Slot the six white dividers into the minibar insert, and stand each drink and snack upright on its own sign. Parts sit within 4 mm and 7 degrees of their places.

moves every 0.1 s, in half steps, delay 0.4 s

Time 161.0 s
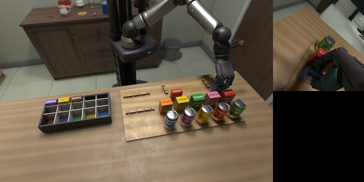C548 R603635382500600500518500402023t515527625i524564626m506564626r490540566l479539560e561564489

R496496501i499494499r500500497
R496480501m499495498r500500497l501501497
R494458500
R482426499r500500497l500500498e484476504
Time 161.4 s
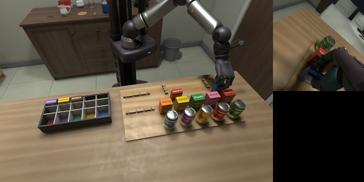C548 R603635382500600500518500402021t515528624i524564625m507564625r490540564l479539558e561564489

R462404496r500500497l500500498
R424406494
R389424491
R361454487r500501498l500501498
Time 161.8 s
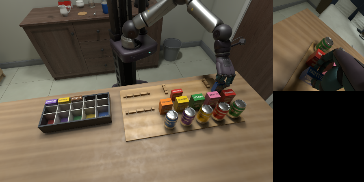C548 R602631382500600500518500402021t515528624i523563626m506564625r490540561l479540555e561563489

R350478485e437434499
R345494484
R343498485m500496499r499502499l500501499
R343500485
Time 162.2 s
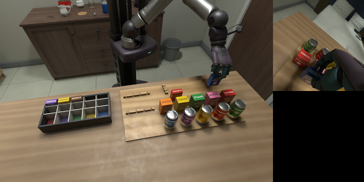C548 R589616381500600500517499402021t515528624i523563626m506564625r490540558l479540553e553554491

R343498485
R343500485e421450474
R344500487e418456472
R344500487
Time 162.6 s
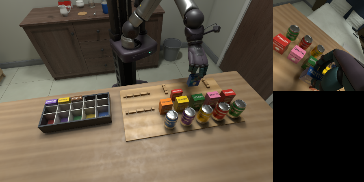C548 R562615378501600500518500402021t515528624i523563626m506564625r490542556l478541551e541542490

R343498485
R343498485
R345498484
R345498484
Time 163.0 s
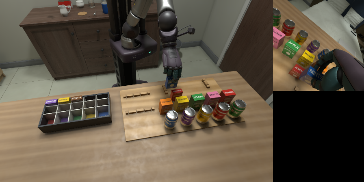C548 R535615376500600500518500402021t515528624i523563626m506564625r490542556l478542551e526532485

R345498484e455492462
R345498484e473500455
R345498484498502501500e488504442
R343498485e491510430
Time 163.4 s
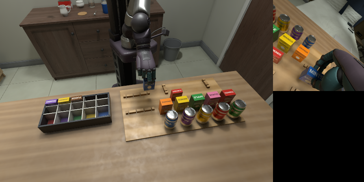C548 R507615373500600500518500402021t515528624i523563626m506564625r490542556l478542551e510526480

R343498485e492516415
R343500485
R345502484t500510497r500501500
R354508485
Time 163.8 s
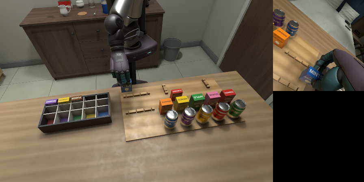C548 R480615371500600500517500401021t515528624i523563626m506564625r490542556l478542551e503525472

R369516490
R405524493498500501500
R441528498e476524449
R474522500
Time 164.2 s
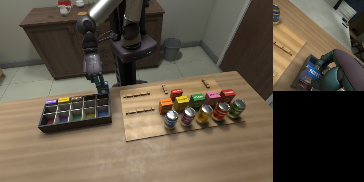C548 R453615368500600500517500401021t515528624i523563626m506564625r490543556l478542551e501528456

hold
hold
hold
hold
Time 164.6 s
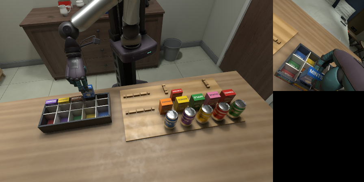C548 R437619366500600500517500402021t514528624i523563626m506564625r490543556l478542551e494533443

hold
R501498502
R503498503
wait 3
R499506503499502496500
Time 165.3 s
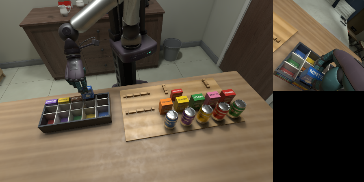C548 R437620366500600499517499401021t514528624i523563626m506564625r490543556l478542551e494534441

R499512503496504495500
R497522503
R499530503t501509498
R501544502
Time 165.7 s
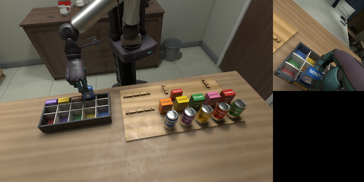C548 R437620366500600499517499401021t514528624i523563626m506564625r490543556l478542551e494534442

R501554502
R501554502
R499546503
R501532502
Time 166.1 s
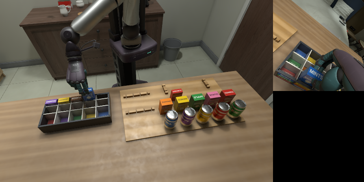C548 R437625367502600498515497401021t514528624i523563626m506564625r490543556l478542551e493535440

R499518503
hold
R501502502
hold
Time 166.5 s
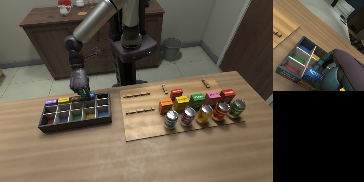C548 R437634367502600498515497401021t514528624i523563626m506564625r490543556l478542551e491537436

hold
R499500503t501505499i500497499m500498499
R499496503t500501500i500500501m500500501
R501482502t500498500i500502500m500502500
R504464500t500496500i500504500m500504500
R522442502t500491500i500511499m500510499r500499502l500499501e525480535
R547432505t500493500i500509499m500508499r500498504l500498505
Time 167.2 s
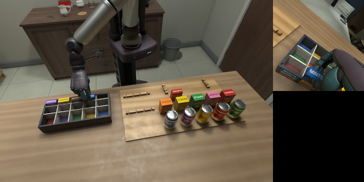C548 R437635366502600498515497401021t514528624i523563626m506564625r490543556l478542551e490538435

R587446508t500496500m500505500r500499503l500499504
R620470510t501500500i500501500r500499506
R640490511502500499500l501499504
R647498512503500501500r500499505l501499504e539474581
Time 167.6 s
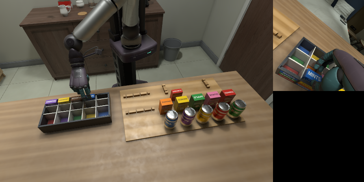C548 R438630366502600498515497401031t514523624i524569626m506569626r490543556l478541551e492536438

R647500512r500500502l501499504e535480577
R647500512501498502500r500500502e530484570
R646498510e525490563
R646498510e529496555
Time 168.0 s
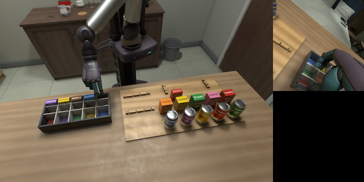C548 R457623367502600498515497401040t515520624i524574625m506574625r490541563l478540556e499530452

R646498510502498499500
R649500512
R648500510503498501500
R648498510e577522532
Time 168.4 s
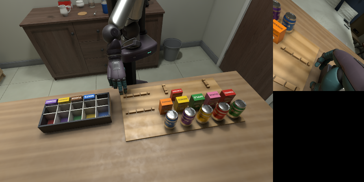C548 R483623369501600498516498401039t515520624i524574625m506574625r490540566l479539560e505527465

R646500510e590530531
R644502511e592538532
R634508511
R616516510
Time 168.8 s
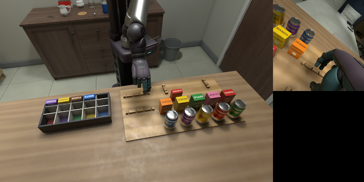C548 R509623370501600499517499401039t515520624i524574625m506574625r490540566l479539560e513527472

R580524507
R547528505
R520522503
hold
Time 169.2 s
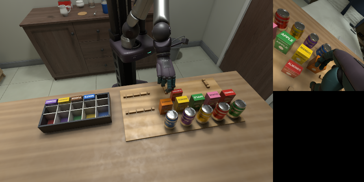C548 R535624372500600500517500401039t515520624i524574625m506574625r490540566l479539560e529534478

hold
hold
hold
hold
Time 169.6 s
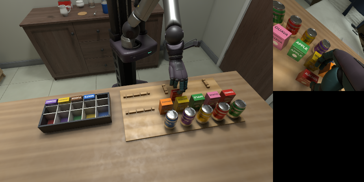C548 R546628372500600500517500401039t515520624i524574625m506574625r490540566l479539560e536538478

hold
R495498498
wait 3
R497514503501498502500t500504500i500495500m500495500
R496530506
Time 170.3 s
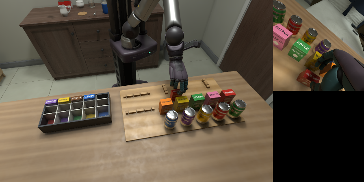C548 R546629372500600500517500401039t515520624i524574625m506574625r490540566l479539560e536538478

R496534506t500504500i500495500m500495500
R495528504t500503500i500495500m500495500
R497516503t500503500i500495500m500495500
R498508501t500503500i500495500m500495500
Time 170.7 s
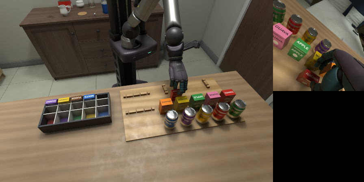C548 R546630372500600500518500402035t515522624i524572625m506572626r490540566l479539560e536538478

R498502501t500504500i500495500m500495500
Rt500499500i500494500m500494500
Rt500503499i500498499m500498499
Rt500509498i499498499m500498498r500500497l500501498
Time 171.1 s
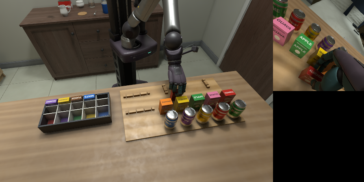C548 R546635373499600500518500402025t515526624i524565626m506565626r490540566l479539560e536538475

Rt501513497i499498499l501500497
R498496501t501511498i499497499m500497499r500500497l501500497
R498482501i499494498m500494498r500500497l501500497
R496462500r500500497
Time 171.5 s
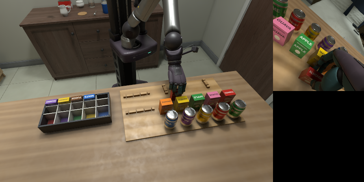C548 R546635373499600500518500402022t515525624i524562625m506562626r490540566l479539560e536538475

R481434501r500500497l500500498e487488527
R461416498i500495499m500495498r500500497l500500498e473480528
R424418498e449468518
R390436494r500501497l500501498e431462504
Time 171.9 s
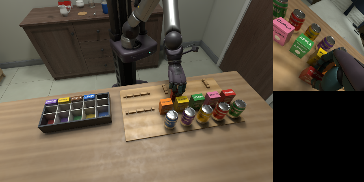C548 R546634373499600500518500402021t515528624i523563625m506563625r490540562l479539556e536538476

R364462494e420460489
R355482493e416464480
R353494494r499501499l500501499e419468474
R351498493e422476473
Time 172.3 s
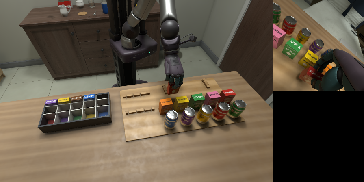C548 R538620373499600500518500402021t515527624i524563626m507563625r490540559l479539553e531535480

R351498493e432482471
R351498493r500502499l500501499e445490466
R351498495e460494460
R353498494e470500452
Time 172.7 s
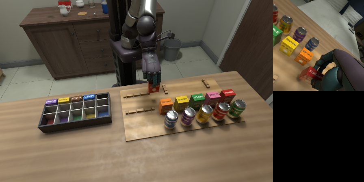C548 R513617371500600500518500402021t515527624i524563626m507563625r490541557l478541552e517528477

R351498495498502501500e479506442
R353500494
R361502493
R379508494
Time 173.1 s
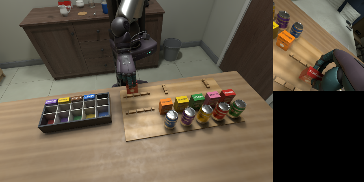C548 R487617370500600500518500402021t515527624i524563626m507563625r490543556l478542551e506526472

R410514497
R442516500
R470512501
R487506501
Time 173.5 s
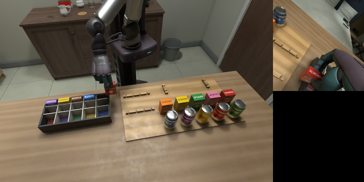C548 R462618369500600500517500401021t515527624i524563626m507563625r490543556l478542551e502527460

hold
hold
hold
hold
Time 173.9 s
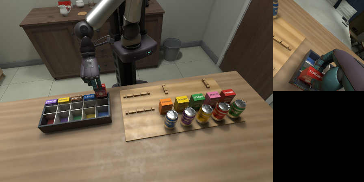C548 R452620369500600500517500401021t515527624i524563626m507563625r490543556l478542551e499530452

hold
R501498504
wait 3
R498504501504500499500
R497512499506500498500
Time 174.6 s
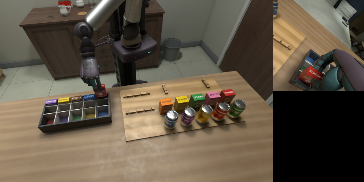C548 R452620369499600500517500401021t515527624i524563626m507563625r490543556l478542551e499530452

R497522499
R498530501
R501542502
R500554500e502518467
R500556500
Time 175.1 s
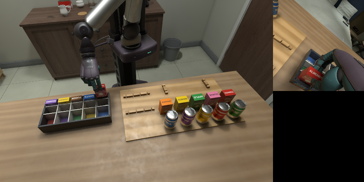C548 R452621369500600502517502401021t515527624i524563626m507563625r490543556l478542551e499530451

R498548501
R499532503
R499518503
hold
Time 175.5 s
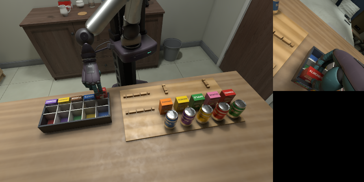C548 R452628369501600503517502401021t515527624i524563626m507563625r490543556l478542551e499532446

Rt502510497
hold
hold
Rt500505499i499497499m500498499
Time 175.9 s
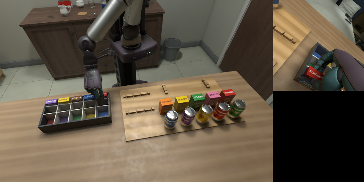C548 R452635369501600503517502401021t515527624i524563626m507563625r490543556l478542551e499534442

R501494502t499500500i500499500m500500501
R501480502t500498500i500502500m500502500
R503460501t500496500i500504500m500504500
R522440500t500490500i500513499m500512499r500499502l500499501
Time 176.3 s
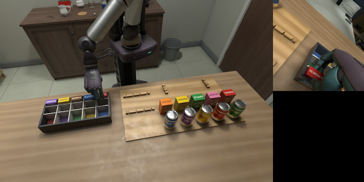C548 R452635369500600502517502401021t516527624i524563626m507563625r490543556l478542551e499534442

R548430496t500487500i500516500m500515500r500496504l501498505
R585444492t499492500i500512500r500499505l500499504e535478561
R618468487i500505500r500499503l501498504
R640490485r500501504l501499504
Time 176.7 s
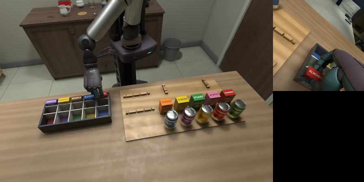C548 R452633369500600502517502401026t516525624i524565626m507565626r490543556l478542551e499533444

R647498484l501499504
R649498484r500501503
R647498486498500501500r500500502e555508534
R647498484l500500501e562514527
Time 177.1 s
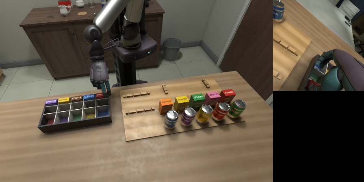C548 R465623367500600502517502401051t515514624i524580625m507579625r490541561l478540555e504530454

R647500484r500499501e567520523
R647500484497500499500r500499501e570524519
R647500484e576532517
R647498484e579538516
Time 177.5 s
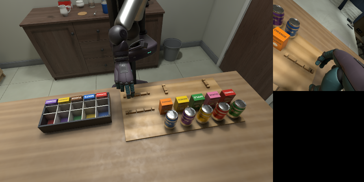C548 R491623363500600502517502401051t515514624i524580625m507580625r490542564l479539559e512529461

R645500485e581544513
R636502484e577546508
R620506487e567546506
R589512490497498499500e550536502
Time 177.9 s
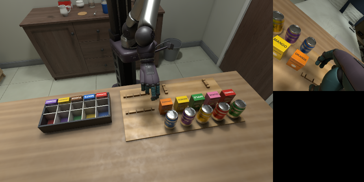C548 R517623360500600501517501401051t515514624i524580625m507580625r490540566l479539560e525534465

R556516495e532526498
R527512498
R508506499
hold
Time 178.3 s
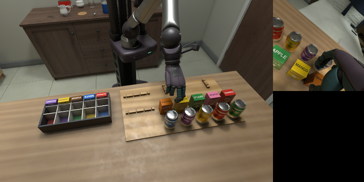C548 R542623357500600501517501401051t515514624i524580625m507580625r490540566l479539560e538542466

hold
hold
hold
hold
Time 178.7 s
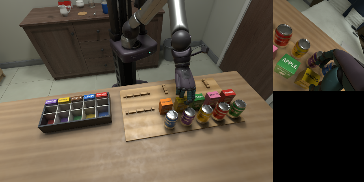C548 R549625356500600500518500402051t515514624i524580625m507580625r490540566l479539560e542545466

R494498500
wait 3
R496516501502502499500t500505500i500495500m500495500
R495530504
R495536504t500505500i500495500m500495500
